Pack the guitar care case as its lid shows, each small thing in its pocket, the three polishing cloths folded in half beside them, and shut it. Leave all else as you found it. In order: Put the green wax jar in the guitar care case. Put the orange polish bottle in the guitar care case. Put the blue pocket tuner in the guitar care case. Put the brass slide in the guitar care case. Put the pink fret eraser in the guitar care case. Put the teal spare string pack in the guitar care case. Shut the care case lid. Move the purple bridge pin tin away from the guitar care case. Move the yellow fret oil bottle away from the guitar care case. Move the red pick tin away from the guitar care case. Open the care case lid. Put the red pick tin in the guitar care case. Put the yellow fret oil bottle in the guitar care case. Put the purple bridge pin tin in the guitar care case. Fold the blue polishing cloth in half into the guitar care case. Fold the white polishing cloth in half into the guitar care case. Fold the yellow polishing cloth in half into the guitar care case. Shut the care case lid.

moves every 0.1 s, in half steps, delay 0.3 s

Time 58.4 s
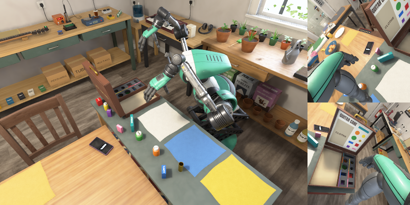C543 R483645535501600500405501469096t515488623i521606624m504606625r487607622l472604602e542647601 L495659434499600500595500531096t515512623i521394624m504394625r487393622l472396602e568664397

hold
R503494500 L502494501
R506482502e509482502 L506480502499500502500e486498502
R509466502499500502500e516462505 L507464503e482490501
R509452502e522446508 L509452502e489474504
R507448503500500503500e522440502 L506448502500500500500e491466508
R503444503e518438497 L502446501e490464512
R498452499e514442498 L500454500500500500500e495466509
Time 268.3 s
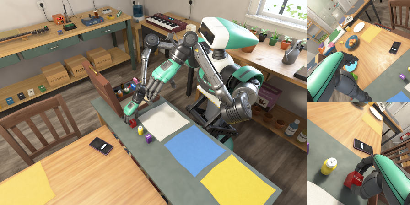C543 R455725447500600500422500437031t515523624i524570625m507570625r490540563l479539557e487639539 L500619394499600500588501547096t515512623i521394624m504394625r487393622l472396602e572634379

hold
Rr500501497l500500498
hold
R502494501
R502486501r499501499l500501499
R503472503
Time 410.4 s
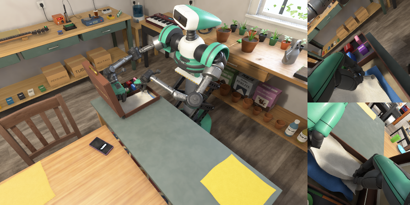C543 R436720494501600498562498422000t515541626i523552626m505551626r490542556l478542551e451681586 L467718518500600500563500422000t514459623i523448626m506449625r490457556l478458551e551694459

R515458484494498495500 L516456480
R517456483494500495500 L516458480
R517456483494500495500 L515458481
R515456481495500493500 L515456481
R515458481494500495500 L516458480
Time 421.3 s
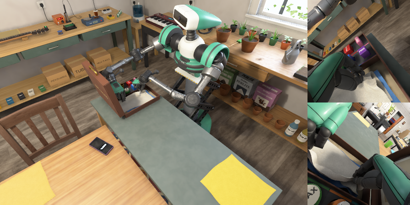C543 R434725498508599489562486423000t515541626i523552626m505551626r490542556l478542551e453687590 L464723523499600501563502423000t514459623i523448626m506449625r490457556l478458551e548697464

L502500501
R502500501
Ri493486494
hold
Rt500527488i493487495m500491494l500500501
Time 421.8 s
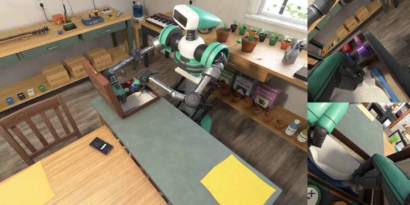C543 R434727497504600494562493422000t518542626i528551626m505548625r490542556l478542551e453686589 L464724522500600500563500423000t514459623i523448626m506449625r490457556l478458551e548697464

Rt499514494i497495497m501499497r500499503l501498502
Rt499497498i499504499m501510500r500499504l501498504
Rt499490499i499508499m502514502r500499506l501498507
Rt498488499i499508498m502514502r500499504
Ri499508499m501508501
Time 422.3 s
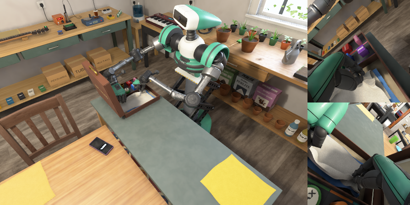C543 R434727498504600494562493422000t516542625i525552626m503547624r490542557l478541552e453687589 L464724522500600500563500423000t514459623i523448626m506449625r490457556l478458551e548697464

Rt499497500i500503500m501502500r500500502l500500502
Rm500499500r500500502
Rt500502500i500501500m500499500r500500503
Rt501508498i500498499m499496498r500500501l500500499
Rt500501500i500499500m499500500r500500501l501500500
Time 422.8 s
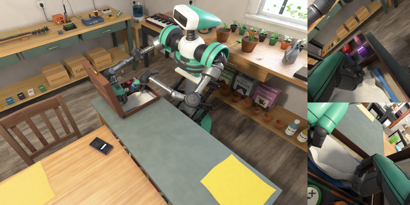C543 R434727498504600494562493422016t515531624i524562625m507562625r490541564l479539559e453687589 L464724522500600500563500423000t514459623i523448626m506449625r490457556l478458551e548697464

Rt500498501m500500501
Rl500500501
hold
hold
hold
R503504500
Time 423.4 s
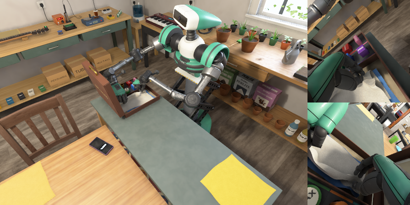C543 R434727498504600494562493422014t515532625i524561625m506561626r490541566l478539560e453687589 L464724522500600500563500423000t514459623i523448626m506449625r490457556l478458551e548697464

R504510498t500504500i500498501m500496500
Rt500506500i500496501m500494500
Rt500506500i500495500m500494500
Rt500506499i500493499m500494499
Rt500506499i500493499m500494499
Rt500505500m500494500
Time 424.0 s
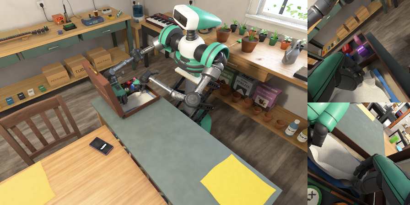C543 R434728497504600494562493422006t515536625i524559626m506557626r490541566l478539560e454687589 L464724522500600500563500423000t514459623i523448626m506449625r490457556l478458551e548697464

Ri500495500m500494500
Rt500502499i499494499m500494499
Rt500504499m499496498
Rt501516495i498494497m499492495r500500499l501500499
Rt502526491i497491496m498488493r500500497l501500497
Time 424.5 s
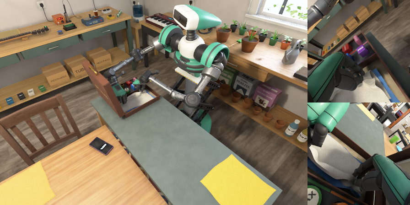C543 R434728497504600494562493422000t515538626i525553626m507552627r490541566l478539560e454687589 L464724522500600500563500423000t514459623i523448626m506449625r490457556l478458551e548697464

Rt503532486i496487494m498484491
Rr500500497l501500497
Rr500500497l501500497
hold
Rr500500497l500500498
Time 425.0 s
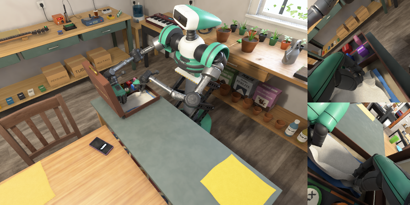C543 R434728497504600494562493422000t515539625i526551626m506552627r490541563l479539557e454687589 L464724522500600500563500423000t514459623i523448626m506449625r490457556l478458551e548697464

Rl500500498
Rr500501497
Rl500501498
hold
Rr499501498
Rl500501499
Rr499501499
Rr500502499
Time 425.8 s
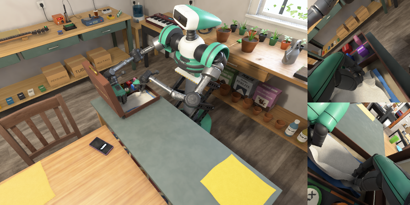C543 R434728497504600494562493422000t516539625i526551626m506552627r490542556l478541551e454687589 L464724522500600500563500423000t514459623i523448626m506449625r490457556l478458551e548697464

Rl500501500
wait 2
R503494497 L503492497498500499500
R507484495 L505484494
R510468490500498497500 L509470489497502497500
R511456486497498495500 L514460483495502496500
R514450483e493484492 L515454478495500496500
R517450483495500496500e492482494 L515454478495500496500
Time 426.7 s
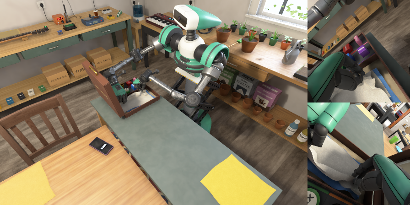C543 R435725496505600494563492422000t516539625i526551626m506552627r490543556l478542551e453686589 L465720521501600499563499422000t514459623i523448626m506449625r490457556l478458551e548696463

R515452481495500496500 L518456478495500496500
R516452480495500496500 L518454478495500496500
R516454480495500496500 L519456477
R516454480495500496500 L520456475498500496500
R518454478495500496500 L520458475498500496500
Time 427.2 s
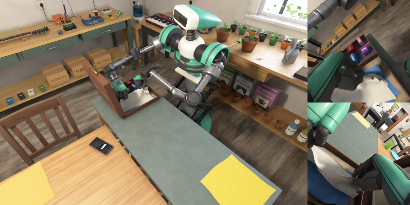C543 R439712491509599490562487423000t516539625i526551626m506552627r490543556l478542551e452682586 L470708515504600494563493422000t514459623i523448626m506449625r490457556l478458551e547690459

R519454477495500496500 L519460477497500497500e503474480
R522458476495500496500 L521464473497500497500e506476479
R523464475494500495500 L523468472495500496500
R525472469494500495500 L527476470495500496500
R528482466494500495500 L529482467495502496500
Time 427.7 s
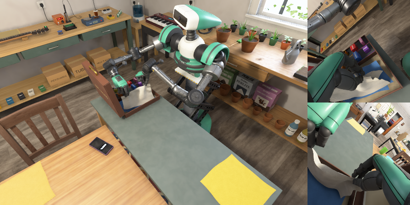C543 R444700485512598486562481424000t516539625i526551626m506552627r490543556l478542551e451680581 L475697508506600492563490423000t514459623i523448626m506449625r490457556l478458551e549685454

R532490464492500494500 L531490461495502496500
R533494462492500494500 L531496461495500496500
R533500462492500494500 L533502462497498495500
R533506462492500494500 L533506462497500495500
R530514463492500494500 L532512464495500496500
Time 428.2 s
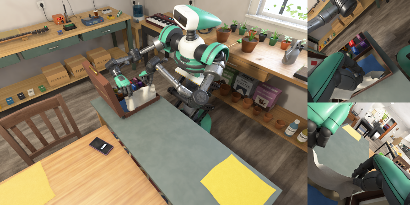C543 R451696476517597480561474425000t516539625i526551626m506552627r490543556l478542551e452680576 L482693500508599488562486423000t514459623i523448626m506449625r490457556l478458551e553683450

R530518463492500494500e511510483 L530518465495500496500
R528520469494500495500 L526520467
R523518475494500498500 L521516473497500497500
R517514483494500498500 L517512483
R510506488 L509508489498500499500
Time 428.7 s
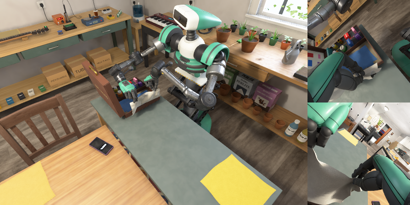C543 R461699465523594474559465427000t516539625i526550625m506551627r490543556l478542551e456684570 L492697489512598485562481424000t514459623i523448626m506449625r490457556l478458551e565684445

R504502495 L504504495
hold
hold
hold
hold
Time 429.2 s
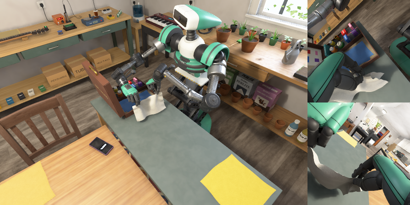C543 R463701462523593471559463428000t516539625i526550625m506551627r490543556l478542551e457685568 L494699486513598484561479424000t514459623i523448626m506449625r490457556l478458551e568684444

hold
hold
hold
hold
hold
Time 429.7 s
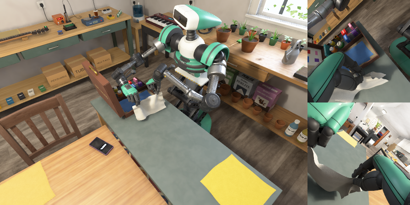C543 R463701462523593471559463428000t516539625i526550625m506551627r490543556l478542551e457685568 L494699486513598484561479424000t514459623i523448626m506449625r490457556l478458551e568684444

hold
hold
hold
hold
hold
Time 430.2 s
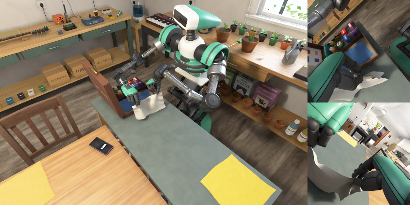C543 R463701462523593471559463428000t516539625i526550625m506551627r490543556l478542551e457685568 L494699486513598484561479424000t514459623i523448626m506449625r490457556l478458551e568684444

R500500500
R499504502 L500504503
R497510503500500497500 L498510506498500499500
R495520509498500496500 L495520509497500497500
R492528514495502496500 L491528511495500496500
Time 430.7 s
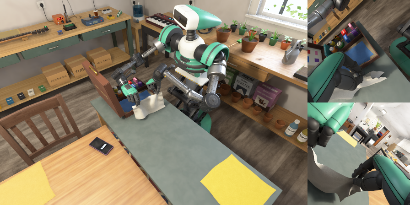C543 R463701462523593471559463428000t516539625i526550625m506551627r490543556l478542551e457685568 L494699486513598484561479424000t514459623i523448626m506449625r490457556l478458551e568684444

R489530514495502496500 L490530515495500496500
R487530516495500496500 L489528517495500496500
R486526517 L488526518497500497500
R484522520497500497500 L485524522496500499500
R482522522 L482522522496500499500
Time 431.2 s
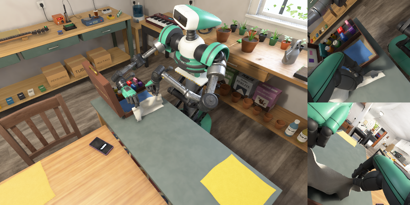C543 R461708465527591468557458429000t516539625i526550625m506551627r490543556l478542551e459690572 L492706489516597480561474425000t514458623i523448626m506449625r490457556l478458551e565686446

R481522523498500499500 L481520523497500497500
R481520523498500499500 L481520523
R481518523498500499500 L483520525498500499500
R481518523498500499500 L483520525497500497500
R481520523 L482520526
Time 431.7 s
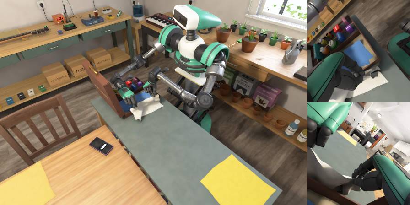C543 R456714471528590466556456430000t516539625i526550625m506551627r490543556l478542551e459693577 L487712495518596478560471425000t514458623i523448626m506449625r490457556l478458551e559688449

R481520523 L480518525497500500500
R481518523502500501500 L481518523
R481516523 L481516523498500499500
R481516523503500503500 L482518526498500499500
R480518525 L482518526498500499500
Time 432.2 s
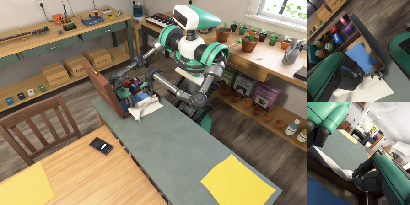C543 R451720477528590466556456430000t516539625i526550625m506551627r490543556l478542551e459695581 L482718501520595475560468426000t514458623i523448626m506449625r490457556l478458551e553689454

R480516525503500503500 L480518525498500499500
R481516523503500503500e493494515 L482516526
R481516523505500504500 L482514526
R480512525506500502500 L480512525
R482508526506500505500 L479510527503500503500
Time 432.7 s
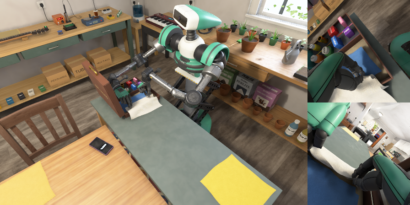C543 R445724484526591468557458429000t516539625i526550625m506551627r490543556l478542551e458695585 L477723508521594474559466427000t514458623i523448626m506449625r490457556l478458551e547690459

R479504527508500506500 L479506527503500505500
R482504526509500508500 L482506526503500505500
R481504523508500506500 L483504525505500504500
R484504520506500505500 L484504520505500504500
R489502514505500504500 L487502516
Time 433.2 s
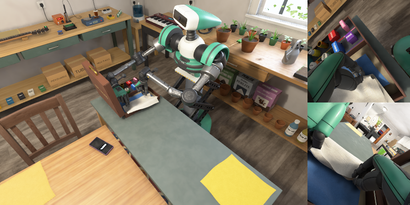C543 R440727490522594473559465427000t516539625i526550625m506551627r490543556l478542551e457693588 L471725515520595476560469426000t514458623i523448626m506449625r490457556l478458551e543691463

R495500509503500503500 L492502509502500501500
hold
R499500502502500501500
hold
hold
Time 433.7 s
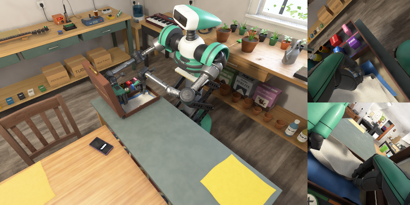C543 R437728494519595477560470426000t516539625i526550625m506551627r490543556l478542551e456692590 L468726519518596478560472425000t514458623i523448626m506449625r490457556l478458551e541692467

hold
R497498503502500501500 L499498504503500503500
R495498506505500504500 L495496506505500504500
R492498509508500506500 L490496510506500505500
R490496512511500509500 L487496513509500508500
R491496511509500508500 L490496512508500506500
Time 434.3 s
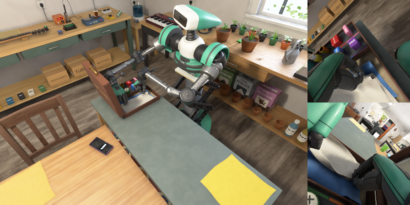C543 R436728495517596479560473425000t516539625i526550625m506551627r490543556l478542551e456691590 L467726520516597480561474425000t514458623i523448626m506449625r490457556l478458551e541692467

R497498507505500504500 L495498509505500504500
hold
R499500502502498501500
hold
R500498500500500500500
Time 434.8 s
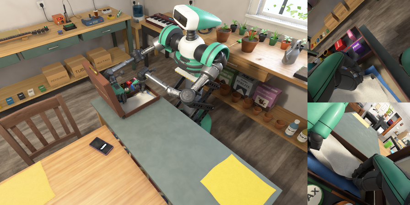C543 R434727498513598485561480424000t516539625i526551626m506551627r490543556l478542551e455689591 L465726522512598485561481423000t514459623i523448626m506449625r490457556l478458551e541693468

R501498498t502529487i495488495 Lt504478491i497514494
Rt501521491i496493496m499490493r500499502l500499501 L501498498t503485494i499509496m500506496r500501502l501501501
R503500497t500505497i497503499m500501497r500498505l501499503 L503496497t502499499i501496500m500497499r500501504l501501502
Rt499494499i499510500m500509498r500496507l501497506 Lt501509501i500489500m500490500r500503507l501502507
Rt500492500i499509500m501509499r500498507l501498507 Lt500511501i500488500m500491500r500502507
Rt499490500i499508500m501509500 L500498500t500510502i499493499m500492501
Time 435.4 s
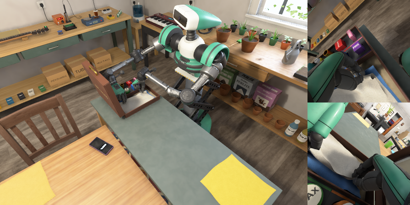C543 R434727497512598485562481424000t515540625i525553626m506553626r490542558l478541552e455689590 L465725522512598485561481423000t515458623i525447626m506447625r490458558l479459552e541693467

Rt500496500i499503500m500503500r500501503 Lt500504501i500499500m500497501l500500502
Rt500499500r500500502l500500501 Lr500500502
Ri500499500 Li500501500m500501500
R500496500
R500490500 L500492500l500501501
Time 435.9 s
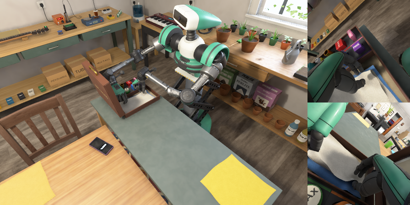C543 R434728497512598485562481424015t515532624i523562625m506562625r490540566l479539559e455689590 L465725522512598485561481424016t515469625i524438626m506437626r490460566l479460559e541693467

R502482501 L500482500
R502472501 L502472501
R500462500 L502466501
R500458500 L500464500
R502460501 L500466500
R500476500 L500478500
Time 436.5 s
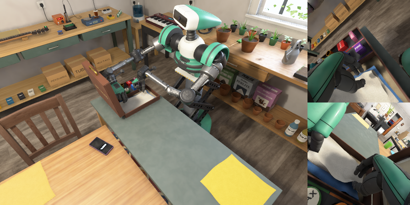C543 R434723497512598485562481424014t515532624i523562625m506562625r490540566l479539559e454688590 L465721522512598485561481423015t515469625i524438625m506438625r490460566l479461560e540691467

R500492500
hold
hold
hold
hold
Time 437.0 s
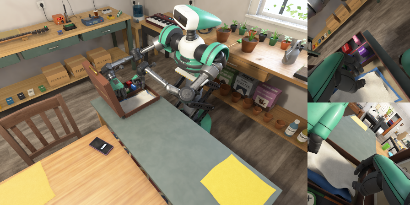C543 R434716497512598485562481424014t515532624i523562625m506562625r490540566l479539559e453686590 L465715522512598485561481423015t515469625i524438625m506438625r490460566l479461560e539690467

B500504500
B500511500
B500518500
B500526500
B500533500
B499540499
B499546499
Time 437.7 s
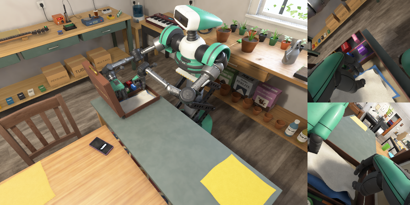C543 R438717493513598485562480424014t515532624i523562625m506562625r490540566l479539559e458686585 L468715518512598485561481424015t515469625i524438625m506438625r490460566l479461560e543690461

B500552500
B500556500
B499560500
B499564499
B500567499
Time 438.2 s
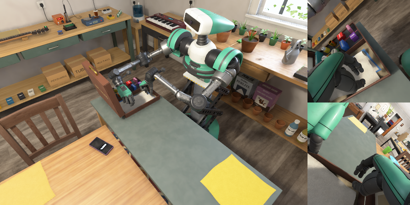C543 R453716475513598485562480424014t515532624i523562625m506562625r490540566l479539559e474686565 L484715499512598485561481423015t515469625i524438625m506438625r490460566l479461560e560690442

B500570499
B499571500
B499571500
B500570500
B500569499
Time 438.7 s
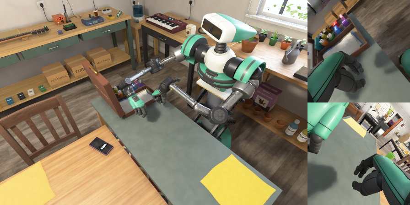C543 R476717447512598485562481424014t515532624i523562625m506562625r490540566l479539559e498686537 L507715472512598485561481423015t515469625i524438625m506438625r490460566l479461560e583690414

B499566499
B499563500
R500498503 B500560500
B500556499
B500551499
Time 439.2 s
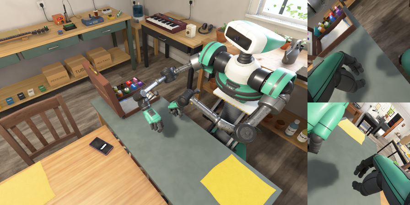C543 R497717421512598485561481424014t515532624i523562625m506562625r490540566l479539559e517686514 L528715446512598485561481423015t515469625i524438625m506438625r490460566l479461560e602690391

B499545500
B499538500
B500531500
B500524500
B500517500
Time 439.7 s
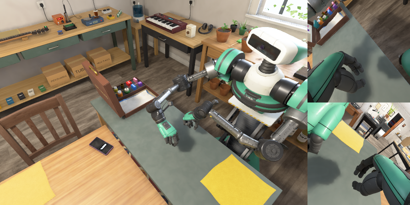C543 R516716399512598485561481423014t515532624i523562625m506562625r490540566l479539559e535686492 L547715423512598485561481423015t515469625i524438625m506438625r490460566l479461560e620690368

B500510500
hold
hold
hold
hold
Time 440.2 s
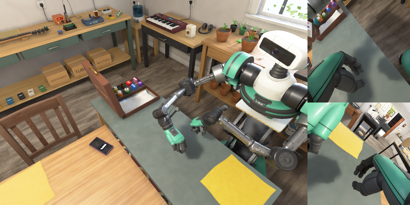C543 R524716390512598485561481423014t515532624i523562625m506562625r490540566l479539559e543686483 L555715414512598485561481423015t515469625i524438625m506438625r490460566l479461560e628690359

hold
R509500492t500497500i500503500m500503500 L509500492t500502500i500498500m500498500
R515500484502500501500t500492500i500508500m500508500 L518500484502500501500t500507500i500492500m500492500
R529502467503500503500t500487500i500513500m500513500 L531502468503500503500t500513500i500487500m500487500
R543500453505500504500t500483500i500516500m500516500 L543504455505500504500t500516500i500484500m500484500
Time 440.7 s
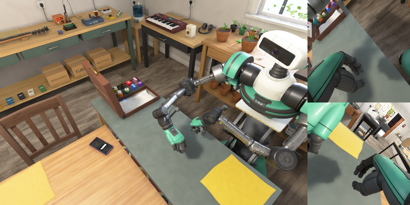C543 R523716390512598485561481423014t515532624i523562625m506562625r490540566l479539559e543686483 L554715414512598485561481423015t515469625i524438625m506438625r490460566l479461560e628690359

R550502448505500504500t500487500i500513500m500513500 L551504449505500504500t500514500i500487500m500487500
R550502448503500505500t500492500 L553502447505500504500
R547502448503500505500 L551504449506500502500
R547502448505500504500 L551504449506498502500
R547502448505500504500 L551504449506498502500
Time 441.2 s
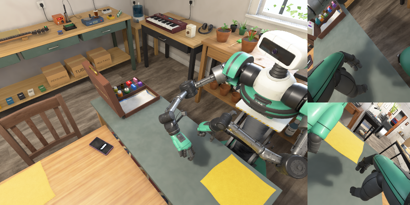C543 R533717379510599489562485423052t515514624i523580625m506581625r490540566l479539559e544687475 L565716404509599488562486423052t515486625i524420625m506420626r490460566l479461560e642694349

R550502448505500504500 L550504448505500504500
R550502448505500504500 L550504448503500503500
R549502449503500505500e511488455 L551504449503500503500
R547502448503500505500e511486455 L551504449506500502500
R547502448505500504500 L551504449506500502500
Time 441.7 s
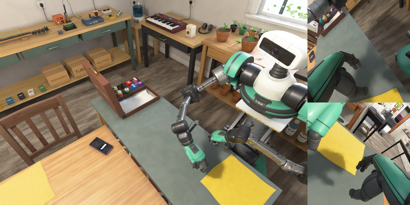C543 R545718367506600493563490423055t515512624i523582625m506582625r490540566l479539559e546687465 L577717392505600493563491422056t515489625i524418625m506418626r490460566l479461560e658696342

R547504448505500504500 L550506448505500504500
R546506449503500505500 L549506449505500504500
R546512452503500505500 L547510451
R545518454 L546516452503498503500
R541526456 L542526454
